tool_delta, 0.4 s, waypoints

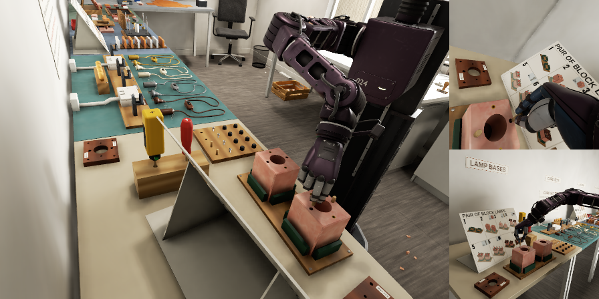R 228 369 390, 0 100 0, -41 0 -91, 0, tips 13 31 104, 20 45 106, 6 44 105, -8 34 52, -17 33 48. Base. Camera 519, 6 57 82, 99 -10 0

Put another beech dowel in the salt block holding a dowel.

R500501512500500500499t499504499i499497499m500498499r500500500l500500499 B500500500
